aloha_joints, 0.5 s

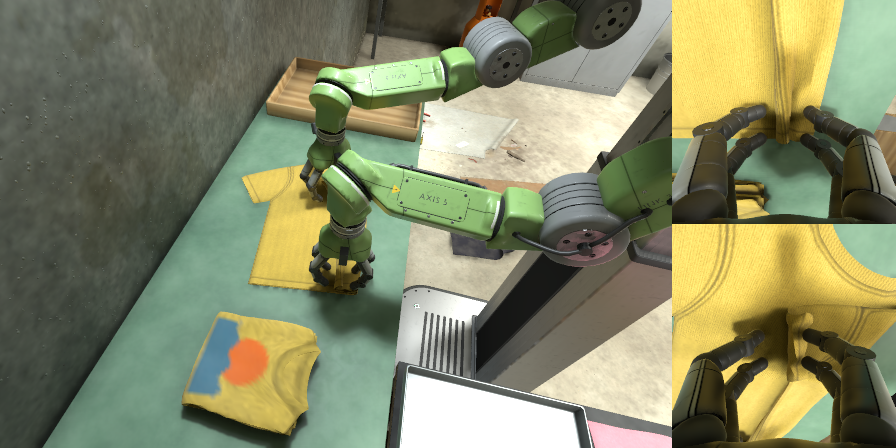R joints -23 -6 57 31 149 99 -48, 484 -30 828, 0 0 -100, -77 -64 0, 41, tips 19 -29 147, 18 28 146, -18 28 147, -18 -28 147. L joints -1 -29 47 73 36 -112 46, 395 194 825, 0 0 -100, -99 -15 0, 40, tips 18 28 147, 18 -28 146, -18 -28 146, -18 28 146. Torso joints 813. Base. Camera 343 601 1455, 11 -64 -76, -97 -25 7
[-0.013, -0.499, 0.820, 1.282, 0.637, -1.956, 0.807, 0.32, 0.018, 0.028, 0.147, 0.018, -0.028, 0.146, -0.018, -0.028, 0.146, -0.018, 0.028, 0.146, -0.395, -0.098, 1.000, 0.536, 2.609, 1.729, -0.834, 0.32, 0.019, -0.029, 0.147, 0.018, 0.028, 0.146, -0.018, 0.028, 0.147, -0.018, -0.028, 0.147, 0.813, 0.000, 0.000, 0.000]

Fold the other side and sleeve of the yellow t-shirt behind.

[-0.004, -0.447, 0.809, 1.239, 0.634, -1.952, 0.795, 0.32, 0.018, 0.029, 0.147, 0.018, -0.028, 0.146, -0.018, -0.028, 0.146, -0.018, 0.028, 0.146, -0.404, -0.034, 0.957, 0.507, 2.615, 1.716, -0.819, 0.32, 0.019, -0.029, 0.147, 0.018, 0.029, 0.146, -0.018, 0.028, 0.147, -0.018, -0.028, 0.146, 0.813, 0.000, 0.000, 0.000]
